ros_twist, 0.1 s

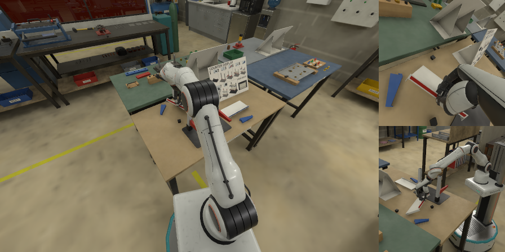R 788 69 111, -16 16 -97, 66 -72 -23, 0, tips 23 61 174, 33 78 177, 9 78 176, -14 61 80, -31 59 72. Base. Head -11 49. Camera 19 142 756, 64 -13 -76, -20 -98 0

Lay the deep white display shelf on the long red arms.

twist: {linear: {x: -0.006, y: 0.014, z: 0.058}, angular: {x: 0.43, y: 0.38, z: 0.08}}
gripper: {position: 0.000}
thumb: {thumb_x: 0.000, thumb_y: 0.000, thumb_z: 0.000}
index: {index_x: 0.000, index_y: 0.000, index_z: 0.000}
middle: {middle_x: 0.000, middle_y: 0.000, middle_z: 0.000}
ring: {ring_x: 0.000, ring_y: 0.000, ring_z: 0.000}
little: {little_x: 0.000, little_y: 0.000, little_z: 0.000}
cmd_vel: {linear: {x: 0.000, y: 0.000}, angular: {z: 0.00}}
head: {pan: 0.00, tilt: 0.00}
